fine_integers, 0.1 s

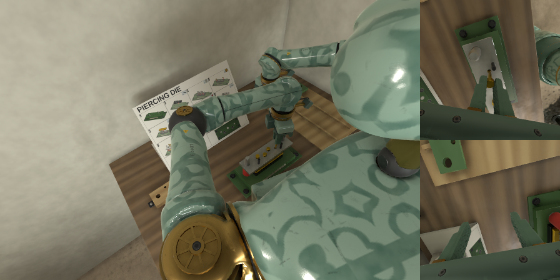R 564 -160 115, 0 0 -100, -97 -26 0, 68. L 376 -94 147, -2 0 -100, -97 26 2, 12. Base. Camera -12 215 779, 60 -12 -79, -33 -94 -12
56408,-15957,11461,-24935,19108,-4,6791,37636,-9399,14738,19031,-24820,-249,1235,0,0,0

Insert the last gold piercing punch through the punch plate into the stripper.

56402,-15940,11473,-24936,19107,-6,6791,37663,-9397,14220,19041,-24828,-213,24,1,0,1
